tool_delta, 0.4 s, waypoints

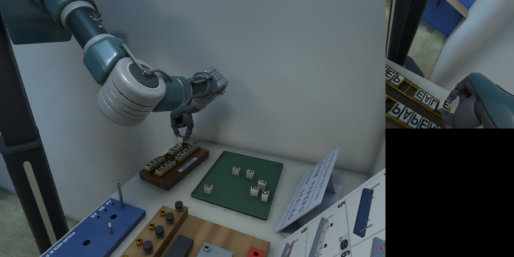R -42 368 750, 0 100 0, -83 0 56, 6, tips 15 32 124, 15 62 125, 7 45 63, -10 42 56, -22 42 51. Base. Camera 439, -1 41 91, 100 2 0

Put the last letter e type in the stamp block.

R500498508500500504494t501512497i501488496m500500500r500500500l500500500 B500500500
